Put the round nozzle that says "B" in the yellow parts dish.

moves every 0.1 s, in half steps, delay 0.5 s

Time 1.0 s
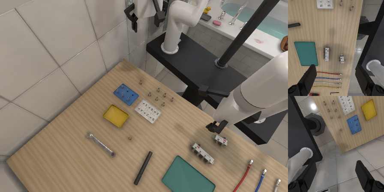C562 R506598379500600493410497457089e568551470 L569618292499600500561501579089e673546319

hold
R500510488498504499500
R497528471496508500500
R496554450492516498500
R493572430487524500500
R490582417483532498500
R491586416480536498500
R489582419479538500500
R491578420478538499464
R491576420478538499500
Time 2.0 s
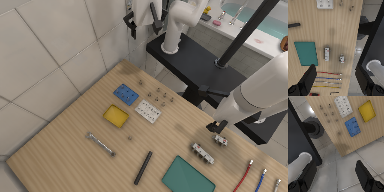C562 R505606371500599488406496466089e566550466 L569618292499600500561501579089e673546319

R490576422478538499500
R492576418478536499500
R490578415478538499500
R489578412478536499500
R490578410479534500500
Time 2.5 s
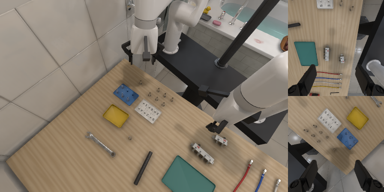C562 R503625351496596474400495497070e561547456 L569618292499600500561501579089e673546319

R492568418482528499500
R494556431487520500500
R496532457490512501500
R499516477
hold
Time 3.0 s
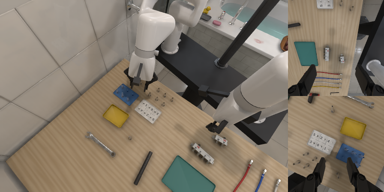C562 R500644331487591461404498528053e551546438 L569618292499600500561501579089e673546319

hold
hold
R496502482
R492502459
R488506430
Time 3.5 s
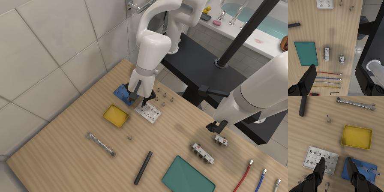C562 R499652321483589457407500537053e544548427 L569618292499600500561501579089e673546319

R485508414500498500500
R484510400
R483514397500496500500
R484522400
R484534409
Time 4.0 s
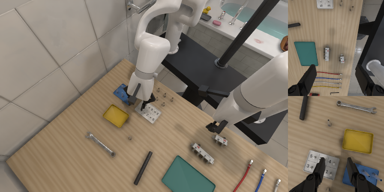C562 R498652314483589457407500537053e542550422 L569618292499600500561501579089e673546319

R486544429
R490546451
R494540474
R496530486
R498514495
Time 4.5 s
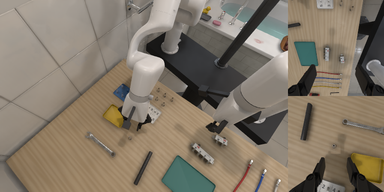C562 R494657291484589457406500535053e534561404 L569618292499600500561501579089e673546319

R498508499
hold
hold
hold
R499500502500500500460
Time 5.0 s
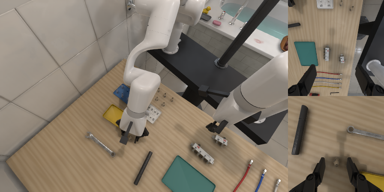C562 R492666283484589457406500535053e532568397 L569618292499600500561501579089e673546319

R500500500500500500460
R500500500500500500460
R500500500500500500460
R500500500500500500476
hold
R500488500
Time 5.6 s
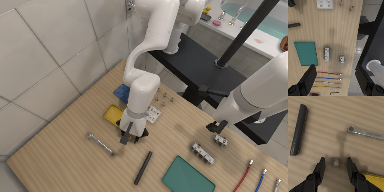C562 R492666283484589457406500535042e532568397 L569618292499600500561501579089e673546319

R499470502
R493448508500502500500
R484438521500506500500
R471444541500510500500
R457456558500512500500
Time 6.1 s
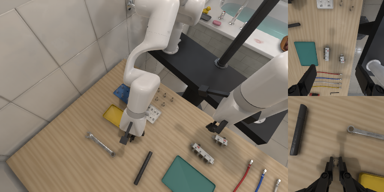C562 R492665283484589457406500535013e532568397 L569618292499600500561501579089e673546319

R446478573503514499500
R439494583503516499500
R443506580501514498500
R449522572500512500500
R460534556500508500500
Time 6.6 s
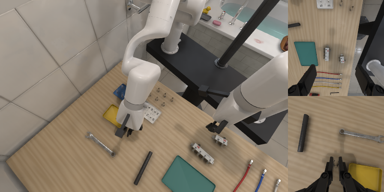C562 R487653290481588457409500540013e534561405 L569618292499600500561501579089e673546319

R478542531500504500500
R489534512
R498522504
R499506502
hold
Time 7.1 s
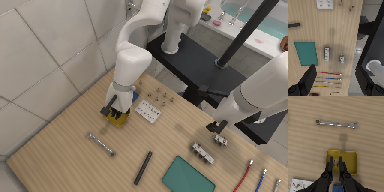C562 R475655308477589460413500550013e532557412 L569618292499600500561501579089e673546319

hold
R500512500
R500524500
R500530500
R500524500
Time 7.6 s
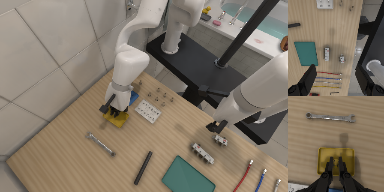C562 R473660310477589460414500551013e531558411 L569618292499600500561501579089e673546319

hold
R500506500
hold
hold
R500502500500500500525
hold
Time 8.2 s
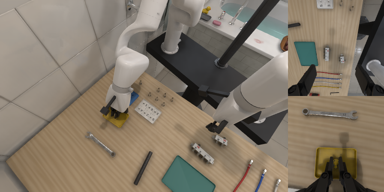C562 R473665310477589460414500551013e530560409 L569618292499600500561501579089e673546319

hold
R500498500
hold
hold
R501488503
R503468506
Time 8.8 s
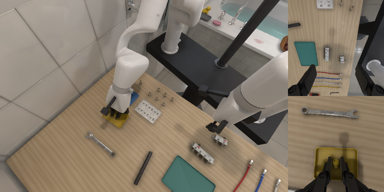C562 R473665310477589460414500551036e530560409 L569618292499600500561501579089e673546319

R507440513
R514418521
R519406533500500500540
R523402537500500500540
R524416540503500499540
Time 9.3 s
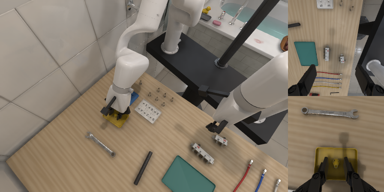C562 R473664310477589460414500551038e531559410 L569618292499600500561501579089e673546319

R519434533503500499540
R513458523501500498526
R508482511
hold
hold
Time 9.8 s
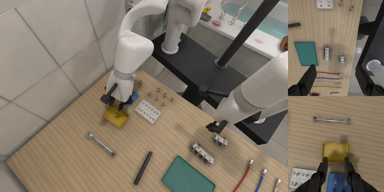C562 R477643317476588460414500551054e540550424 L569618292499600500561501579089e673546319

hold
hold
hold
hold
hold
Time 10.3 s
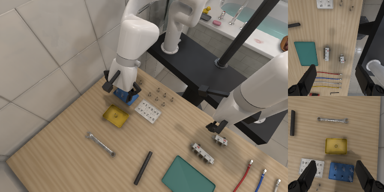C562 R480636321477589460414500551089e543548429 L569618292499600500561501579089e673546319

hold
hold
hold
hold
hold
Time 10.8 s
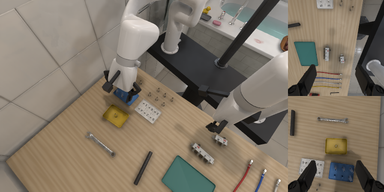C562 R480636321477589460414500551089e543548429 L569618292499600500561501579089e673546319

hold
hold
hold
hold
hold
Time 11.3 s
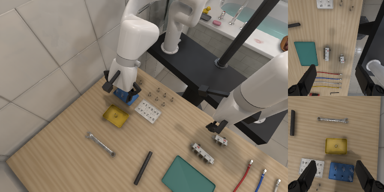C562 R480636321477589460414500551089e543548429 L569618292499600500561501579089e673546319

done
